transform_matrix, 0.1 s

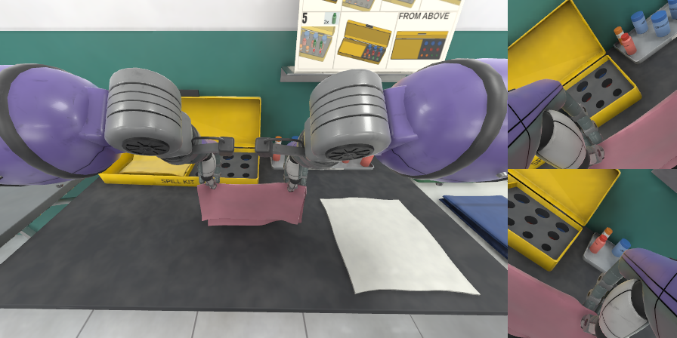R 471 -83 154, 2 0 -100, 100 -5 2, 1, tips 16 41 122, 21 58 125, 4 58 124, -12 53 122. L 480 92 153, 2 0 -100, -100 5 -2, 1, tips 17 -41 122, 21 -57 125, 4 -57 125, -13 -53 122. Base. Head 0 38. Camera 196 0 414, 79 0 -62, 0 -100 0
right matrix: 0.052 0.999 0.017 0.471 0.999 -0.052 0.001 -0.083 0.002 0.017 -1.000 0.154; gripper: 0.001; thumb: 0.016 0.041 0.122; index: 0.021 0.058 0.125; middle: 0.004 0.058 0.124; ring: -0.012 0.053 0.122
left matrix: -0.054 -0.998 0.016 0.480 -0.999 0.054 -0.001 0.092 0.000 -0.016 -1.000 0.153; gripper: 0.001; thumb: 0.017 -0.041 0.122; index: 0.021 -0.057 0.125; middle: 0.004 -0.057 0.125; ring: -0.013 -0.053 0.122
base: 0.000 0.000 0.000
head: -0.002 0.663

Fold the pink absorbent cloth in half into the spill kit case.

right matrix: 0.048 0.999 0.021 0.485 0.999 -0.048 0.001 -0.082 0.002 0.021 -1.000 0.166; gripper: 0.000; thumb: 0.018 0.054 0.117; index: 0.021 0.047 0.121; middle: 0.004 0.054 0.123; ring: -0.012 0.054 0.121
left matrix: -0.054 -0.998 0.017 0.493 -0.999 0.054 -0.001 0.092 0.000 -0.017 -1.000 0.166; gripper: 0.000; thumb: 0.017 -0.055 0.117; index: 0.020 -0.048 0.121; middle: 0.005 -0.053 0.123
